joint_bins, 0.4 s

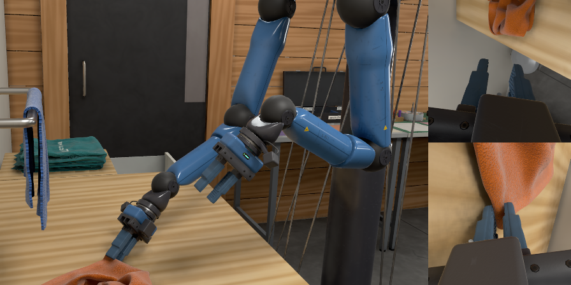R joints -26 17 52 13 -19 -107, 606 58 822, 65 40 -64, 54 34 77, 13. L joints 11 -19 137 8 -76 -100, 441 257 1048, 68 0 -73, -73 0 -68, 29. Torso joints 787. Base. Camera 758 1178 1384, -33 -92 -23, -94 33 4

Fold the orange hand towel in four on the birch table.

128 114 169 111 102 147 19 128 128 128 128 128 128 80 128 128 128 128
